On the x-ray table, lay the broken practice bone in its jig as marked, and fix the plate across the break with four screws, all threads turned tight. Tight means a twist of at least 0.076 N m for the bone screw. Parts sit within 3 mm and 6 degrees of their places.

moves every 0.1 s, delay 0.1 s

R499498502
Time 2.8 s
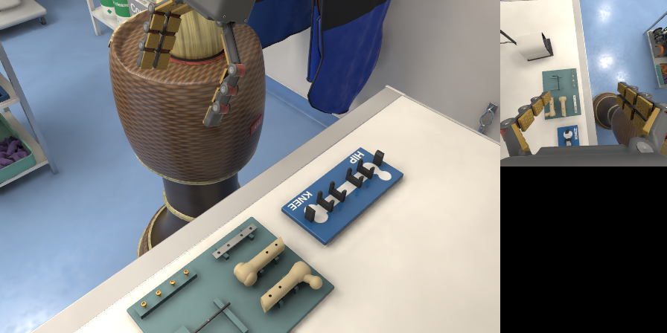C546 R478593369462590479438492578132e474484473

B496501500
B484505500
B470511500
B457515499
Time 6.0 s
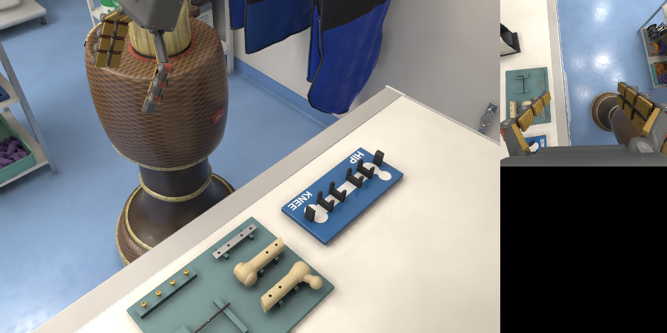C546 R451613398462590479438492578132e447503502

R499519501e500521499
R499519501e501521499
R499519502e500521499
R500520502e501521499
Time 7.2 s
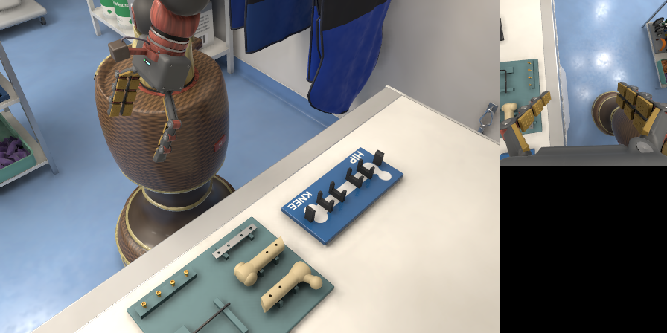C546 R451639398462590479438492578132e447527502

R499519501e500521499
R499518501e500521499
R500515501e500520501
R500510502e500518502
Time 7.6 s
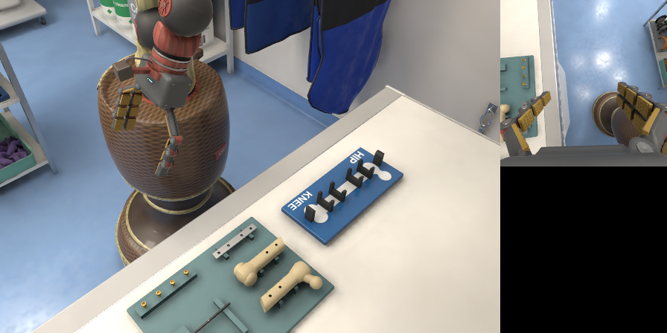C546 R451648398462590479438492578132e447538502

R500505502e500511501
hold
hold
hold
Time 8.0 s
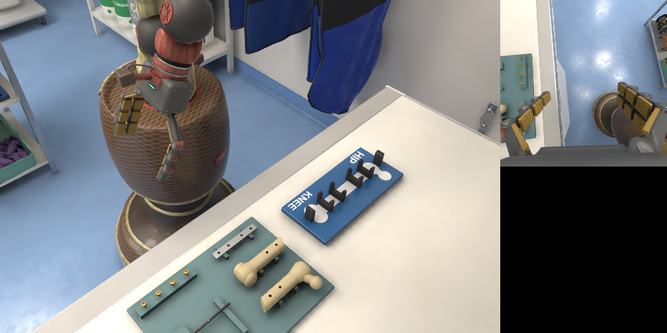C546 R451649398462590479438492578132e447541503

hold
hold
R504499501498506496460
R510499500496513492460
R517499498493523487460
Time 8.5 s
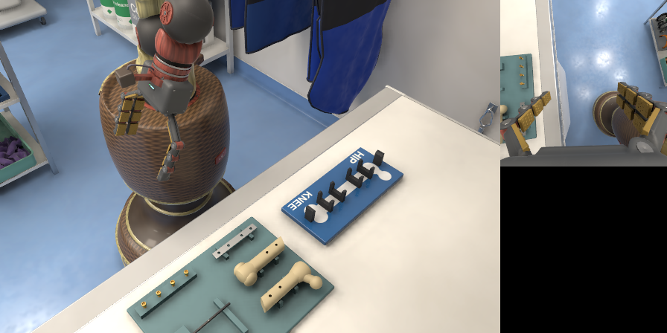C546 R452650398464591480443496582132e447541502

R524501497491532481500
R530502495490538477460
R532502493491541476460
R532502492492543476460
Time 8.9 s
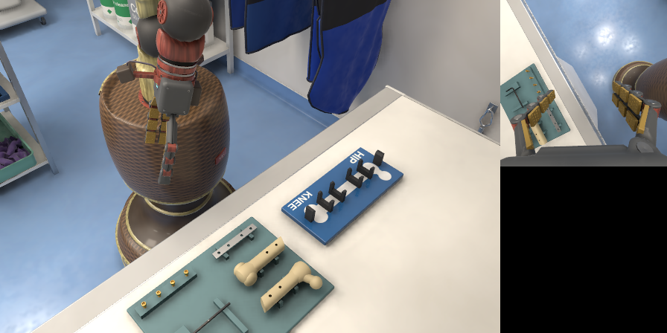C546 R463651396480596481490517598110e447541500

R531502491494544476460
R531501489495544475460
R530501488497544475460
R528500487499544475460
